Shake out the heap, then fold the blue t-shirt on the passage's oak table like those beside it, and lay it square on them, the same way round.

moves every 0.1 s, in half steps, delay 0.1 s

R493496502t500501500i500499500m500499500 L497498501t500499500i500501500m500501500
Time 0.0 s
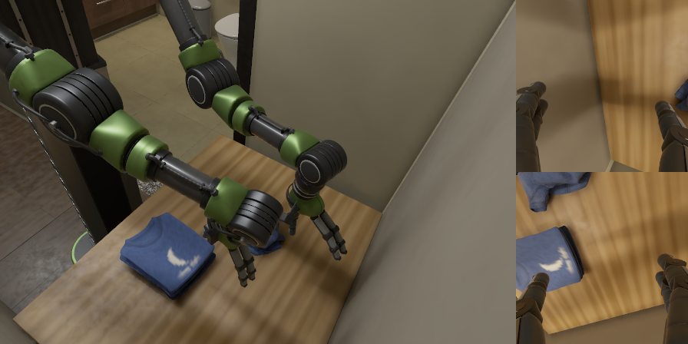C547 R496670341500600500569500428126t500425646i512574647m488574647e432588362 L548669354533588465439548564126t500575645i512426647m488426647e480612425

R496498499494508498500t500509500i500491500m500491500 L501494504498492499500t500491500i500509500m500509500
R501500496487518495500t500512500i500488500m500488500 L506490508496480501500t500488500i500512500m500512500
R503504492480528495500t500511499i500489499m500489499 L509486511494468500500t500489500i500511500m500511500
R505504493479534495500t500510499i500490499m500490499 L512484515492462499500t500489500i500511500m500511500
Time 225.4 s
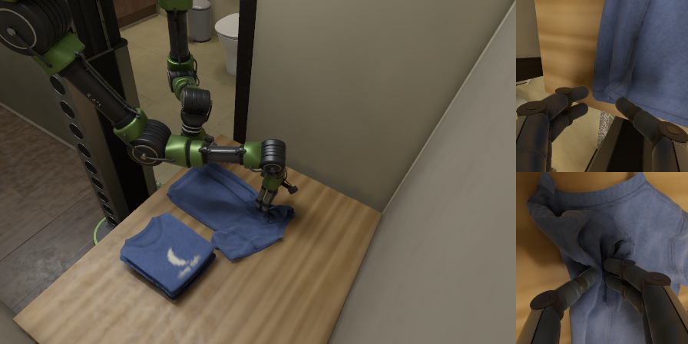C547 R523718411485596475447471420006t500487646i512511647m488511647e436661419 L469703455520592533452539421032t500525645i512476647m488476646e441675527

R486498480
hold
hold
hold
R504500508 L502500513491496501500
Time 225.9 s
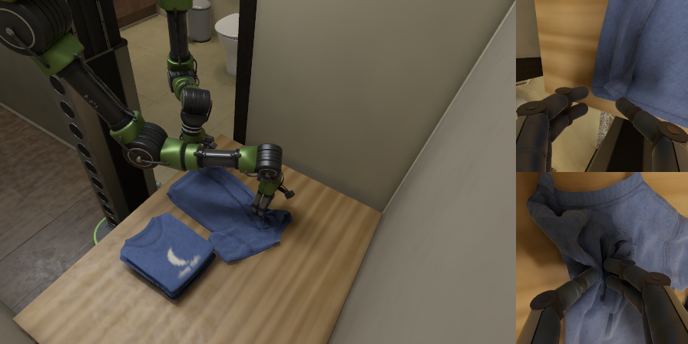C547 R521718409485596475447471420006t500487646i512511647m488511647e435662418 L469703455520592533452539421032t500525645i512476647m488476646e441675527

R509500518 L506500525480492502500
R513500524 L511502536474488502500
R514500528 L512502540472488503500
R514500528 L510502537470486502500
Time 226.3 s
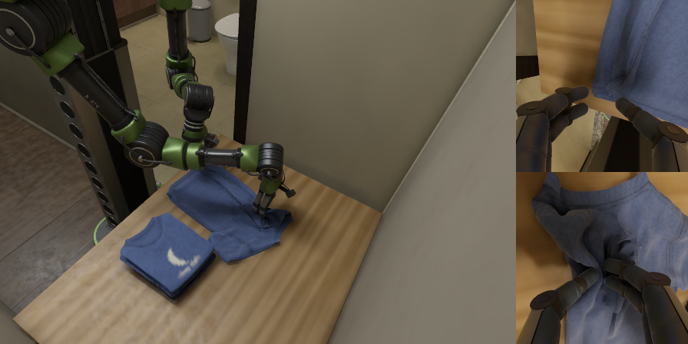C547 R523718411484596475447470420006t500487646i512511647m488511647e436661419 L470703458518595525456530416032t500525645i512476647m488476646e436673536

R512500525 L509502535470486502500
R512498525 L509502535470486502500
R514498526 L508502532472488501500
R514498526 L506502532477488500500
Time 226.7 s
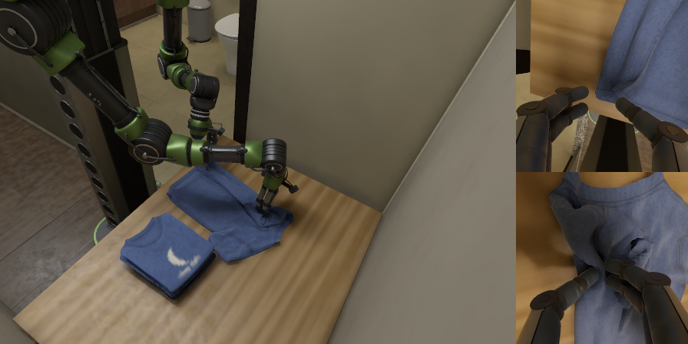C547 R525718416484596475447470420006t500487646i512511647m488511647e439660421 L472704464515598509462514409032t500525645i512476647m488476646e426669546

R514498526 L505502529483488500500
R514498526 L505502527487488502500
R512500525 L505502527489488501500
R512500525 L504504525489488501500
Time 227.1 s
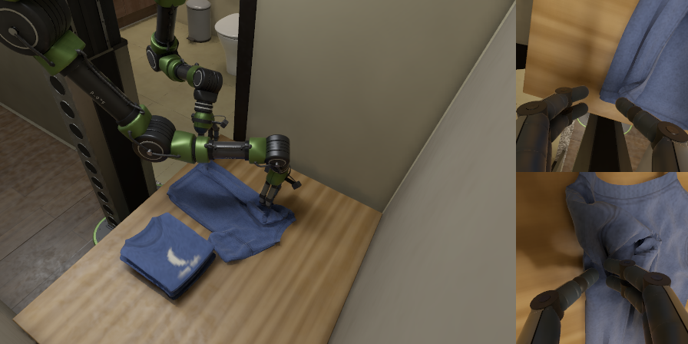C547 R528718419484596475447470420006t500487646i512511647m488511647e441658422 L473704468514599501467505406032t500525645i512476647m488476646e419666550

R512498525 L502504524489488501500
R514498526 L501502522487488500500
R512498525 L501502522489490501500
R509500518 L501500515492492499500
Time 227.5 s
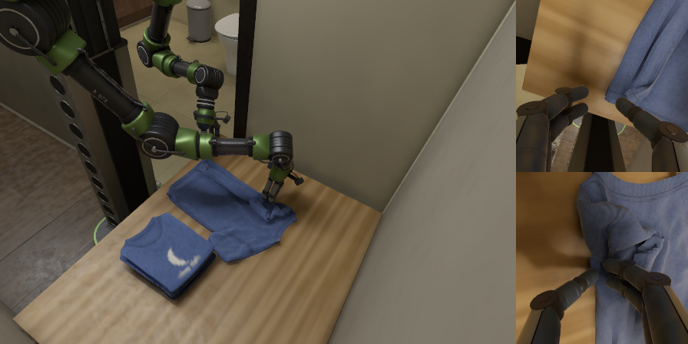C547 R530718424484595475447470420006t500487646i512511647m488511647e444656424 L474705472513599494475498403032t500525645i512476647m488476646e408662551

hold
hold
hold
hold
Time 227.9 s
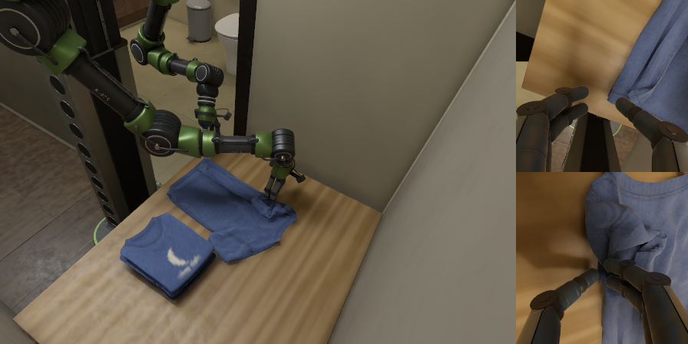C547 R531718426484596475447470420006t500487646i512511647m488511647e444656424 L474705473513599492477495403032t500525645i512476647m488476646e406661551

R499482502505498498500t500492500i500508500m500508500
R501466503508498494500t500484500i500516500m500516500
R502452501513498492500i500515500m500515500
R501450496516500491500 L496500499
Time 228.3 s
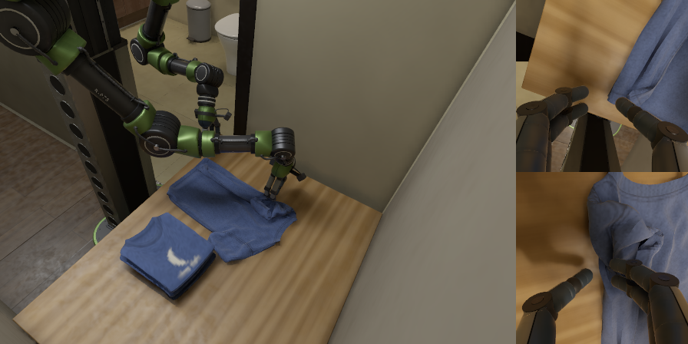C547 R532715426486596477447474419027t500477646i512521647m488521647e444656424 L474705473513599492477495403032t500525645i512476647m488476646e406661551

R496452488518500489500
R491458478522500486500
R481462462524500485500
R475462445524500485500
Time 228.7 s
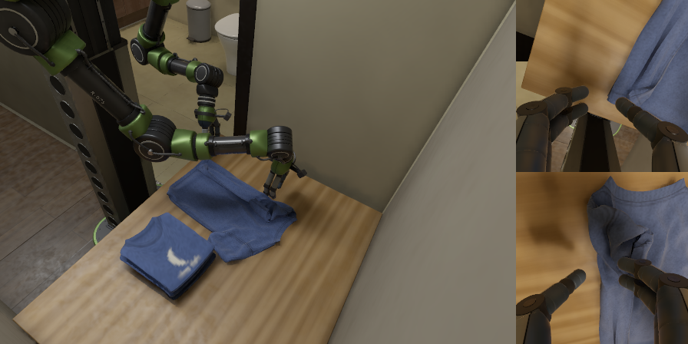C547 R531707424494599490446488417039t500472646i512527647m488528647e439659420 L474705473513599492477495403032t500525645i512476647m488476646e406661551

R467464429524500485500
R465464424524500487500
R472474441517500489500
R484486467510500495500
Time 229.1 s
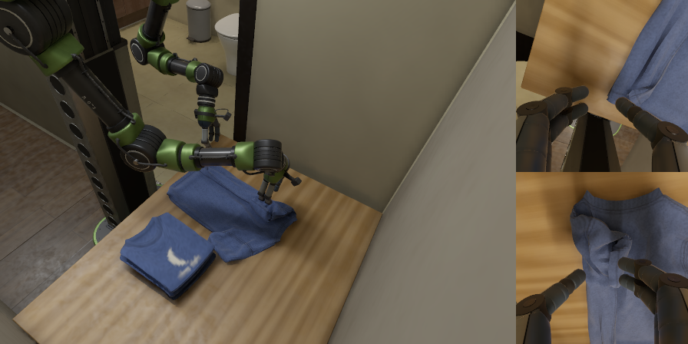C547 R527702414501600502446502416039t500472646i512527647m488528647e434662415 L474705473513599492477495403032t500525645i512476647m488476646e406661551

R493494489
hold
hold
hold
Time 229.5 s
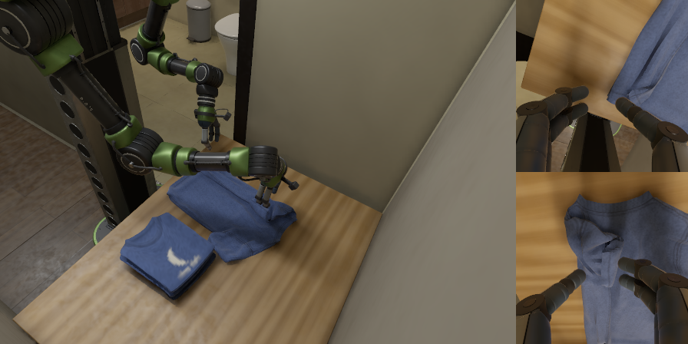C547 R526701411502600505446505416039t500472646i512527647m488528647e432663413 L474705473513599492477495403032t500525645i512476647m488476646e406661551

R495510502492500504500t500496500i500504500m500503500
R492522506485500507500
R490530509479500512500
R489534509478500514500
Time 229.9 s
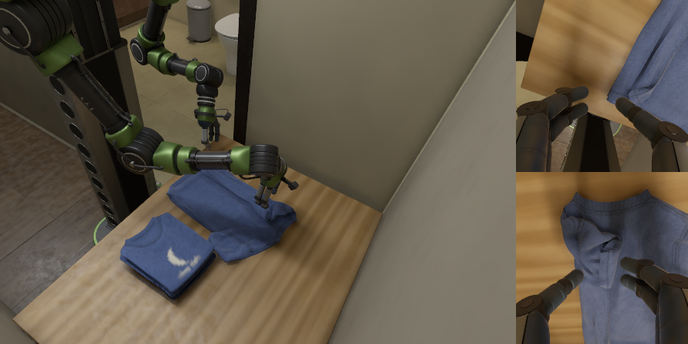C547 R525703412500600500446500416045t500468646i512531647m488530647e433663414 L474705473513599492477495403032t500525645i512476647m488476646e406661551

R490534509476500513500
R489534509476502513500
R489534509476502513500
R489532509479500512500
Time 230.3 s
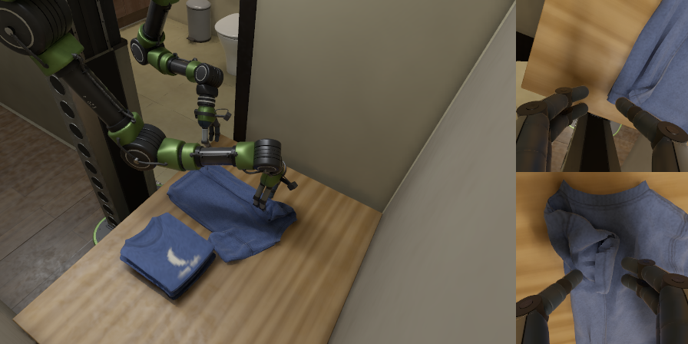C547 R524709413492599487446485417046t500468646i512531647m488531647e434662417 L474705473513599492477495403032t500525645i512476647m488476646e406661551

R491522507484500509500
R494512504
hold
hold
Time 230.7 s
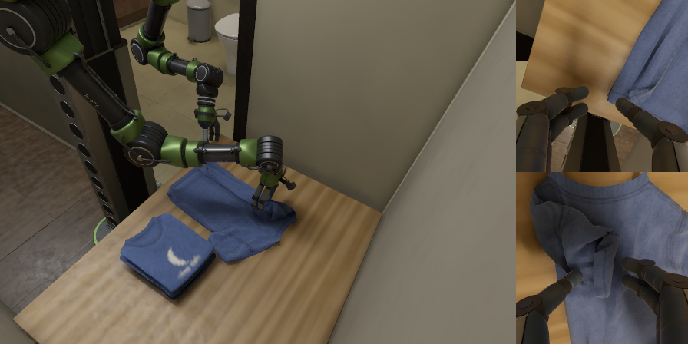C547 R523713414487597479447475419046t500468646i512531647m488531647e435662419 L474705473513599492477495403032t500525645i512476647m488476646e406661551

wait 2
R497506497
R495514496501500498500
R494516492
R493514489
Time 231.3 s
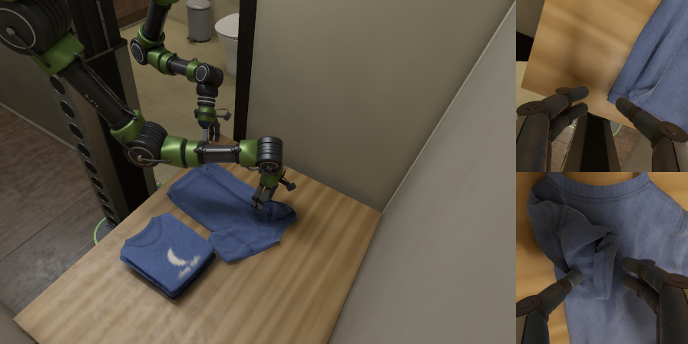C547 R522714414487597479447475419046t500468646i512531647m488531647e435662419 L474705473513599492477495403032t500525645i512476647m488476646e406661551

R492508487
R490504486
R488500485
R487500483
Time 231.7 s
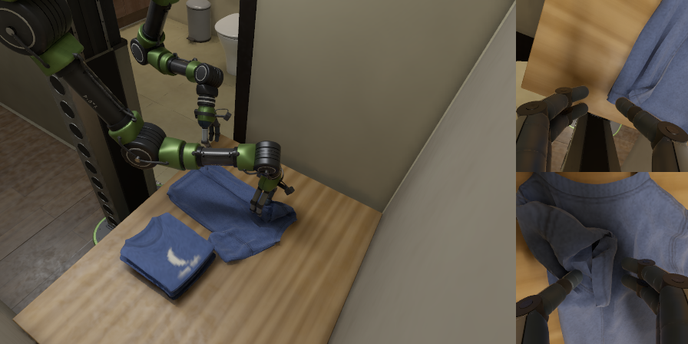C547 R522716412487597479447475419046t500468646i512531647m488531647e433663418 L474705473513599492477495403032t500525645i512476647m488476646e406661551

R486500480
R486500480
R484496480
R486492480
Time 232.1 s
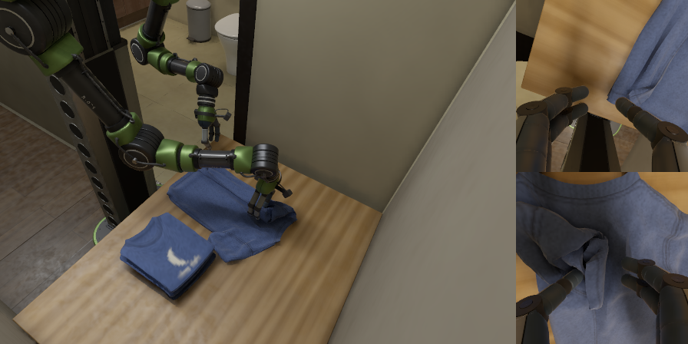C547 R520716409487597479446475419046t500468646i512531647m488531647e432664418 L474705473513599492477495403032t500525645i512476647m488476646e406661551

R486488478
R486486478
R486486480
R487486483
